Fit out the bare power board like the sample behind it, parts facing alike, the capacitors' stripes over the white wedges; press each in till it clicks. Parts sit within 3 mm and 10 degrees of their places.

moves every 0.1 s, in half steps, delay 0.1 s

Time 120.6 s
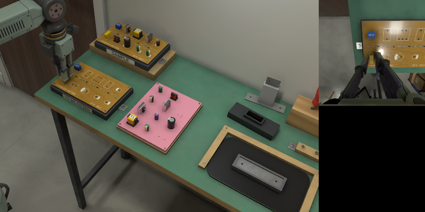C549 R431698460500600500584500446021e370644394

R575478466
R592490458
R601498452
R605500452
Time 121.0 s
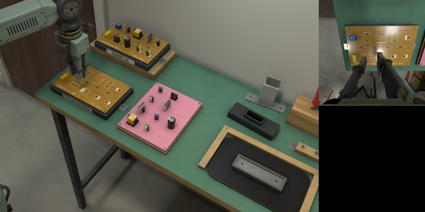C549 R448694452500600500584500446027e378640397

R606500449
R609500451
R609502451e567518530
R603504452e567526530
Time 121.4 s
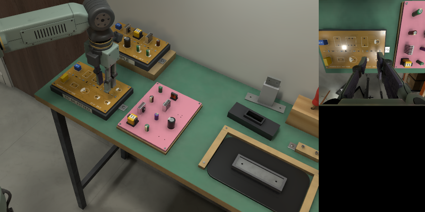C549 R471694442499600500584501446027e392640403

R593508456e565516522
R584510460e562506515
R565516469
R543518482
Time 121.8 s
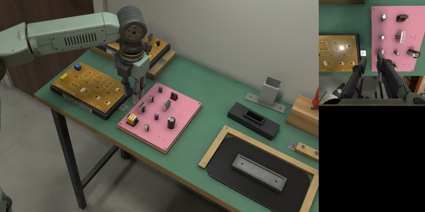C549 R490696433499600500584500446027e405643407

R517516493
R502514500
R498510500
hold
